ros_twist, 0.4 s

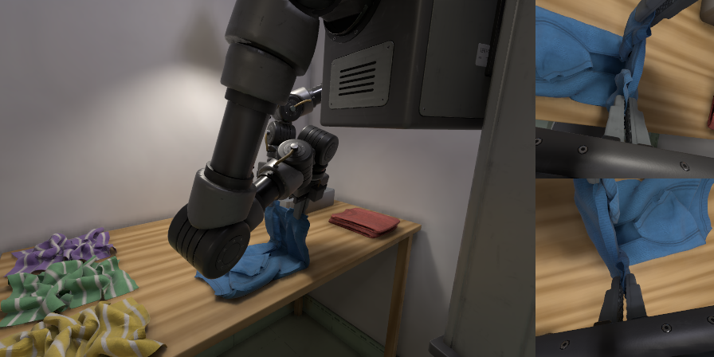R 452 119 151, -10 16 -98, -27 95 18, 6. L 333 90 155, 41 -6 -91, 27 -94 18, 4. Base. Camera -256 431 391, 90 -38 -21, -38 -92 2

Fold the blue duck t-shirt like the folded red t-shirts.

right_twist: {linear: {x: -0.022, y: 0.087, z: 0.001}, angular: {x: 0.05, y: 0.02, z: 0.00}}
right_gripper: {position: 0.007}
left_twist: {linear: {x: -0.024, y: 0.088, z: 0.001}, angular: {x: -0.06, y: -0.01, z: 0.00}}
left_gripper: {position: 0.007}
cmd_vel: {linear: {x: 0.000, y: 0.000}, angular: {z: 0.000}}
